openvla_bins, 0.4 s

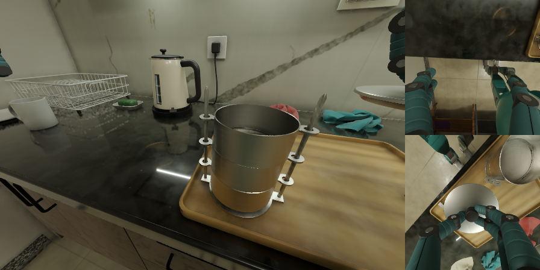R 211 -51 112, 1 86 51, -52 -43 74, 12, tips 0 -18 144, 12 12 146, -12 9 146. L -276 -84 151, 0 86 50, 95 15 -26, 126, tips 0 75 145, 12 -74 147, -12 -74 147. Base. Head 18 30. Camera 1068, 0 -86 -50

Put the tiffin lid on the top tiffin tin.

96 106 127 128 128 128 0 128 128 128 128 128 128 128 128 128 128 128 128 128 128 128 255 128 128 128 128 128 128 128 128 128 128 128 128 128 128
